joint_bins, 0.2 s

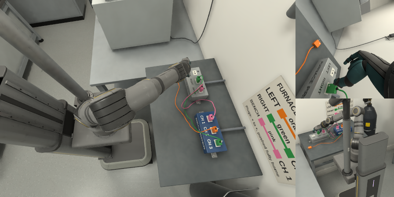R joints 40 38 66 114 -1 4 -75, 517 213 130, 47 5 -88, 24 95 18, 34, tips 12 7 104, 13 71 106, 5 36 61. Torso joints 493. Base. Camera 305 -212 732, -3 43 -90, 99 -10 -8

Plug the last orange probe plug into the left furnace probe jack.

129 130 131 135 154 116 157 109 128 128 128 128 128 128 128 128 128 128 128 128 128
